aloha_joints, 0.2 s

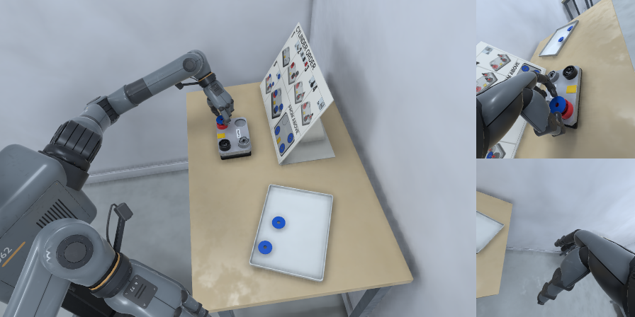R joints 82 44 -46 121 65 -111 82, 505 -3 309, 0 0 -100, 100 0 0, 96, tips 17 -13 122, 29 106 123, 6 107 125, -18 107 121. L joints -44 45 64 106 97 -85 -53, 220 643 64, 5 2 -100, -94 35 -4, 19, tips 17 -22 108, 26 -70 109, 6 -44 65, -13 -41 59. Torso joints 609. Base. Camera 725 -72 915, -34 53 -78, 89 45 -9
[-0.774, 0.787, 1.110, 1.848, 1.687, -1.484, -0.926, 0.20, 0.017, -0.022, 0.108, 0.026, -0.070, 0.109, 0.006, -0.044, 0.065, -0.013, -0.041, 0.059, 1.435, 0.763, -0.796, 2.114, 1.135, -1.931, 1.430, 1.00, 0.017, -0.013, 0.122, 0.029, 0.106, 0.123, 0.006, 0.107, 0.125, -0.018, 0.107, 0.121, 0.609, 0.000, 0.000, 0.000]

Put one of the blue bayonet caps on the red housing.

[-0.771, 0.779, 1.101, 1.845, 1.682, -1.477, -0.936, 0.04, 0.017, -0.024, 0.107, 0.026, -0.067, 0.108, 0.006, -0.044, 0.065, -0.013, -0.041, 0.059, 1.435, 0.762, -0.798, 2.111, 1.134, -1.930, 1.429, 1.00, 0.017, -0.013, 0.122, 0.029, 0.106, 0.124, 0.006, 0.107, 0.125, -0.018, 0.107, 0.121, 0.609, 0.000, 0.000, 0.000]
